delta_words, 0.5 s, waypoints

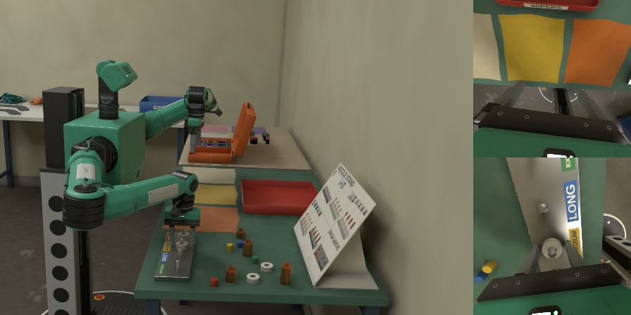R -144 683 1430, -1 100 0, -100 -1 -2, 51. L -146 474 1919, 0 100 0, -10 0 -100, 110. Base. Camera 713, 1 26 97, 100 -5 0

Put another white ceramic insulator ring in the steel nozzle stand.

R right 1 up 23 near 1 tipaway 0 open 1 L right 0 B500500500
